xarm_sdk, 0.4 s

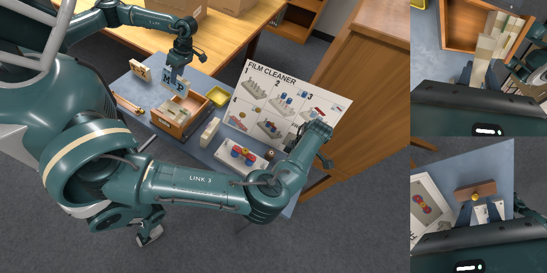R 548 -442 112, -2 -1 -100, -97 -26 3, 33. L 439 89 195, -23 4 -97, -94 -28 21, 28. Base. Camera 74 -459 771, 40 38 -83, 76 -65 7
right.set_servo_cartesian([548.1, -442.2, 112.0, 178.6, -0.5, -75.1])
right.set_gripper_position(254)
left.set_servo_cartesian([439.4, 89.2, 195.4, 167.5, 5.9, -74.5])
left.set_gripper_position(215)
base.move(0.0, 0.0, 0.0)

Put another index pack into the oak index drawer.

right.set_servo_cartesian([548.0, -442.3, 112.1, 178.6, -0.4, -75.1])
left.set_servo_cartesian([456.5, 45.2, 162.4, 165.5, 6.5, -74.3])
left.set_gripper_position(0)
base.move(0.0, -0.2, 0.0)
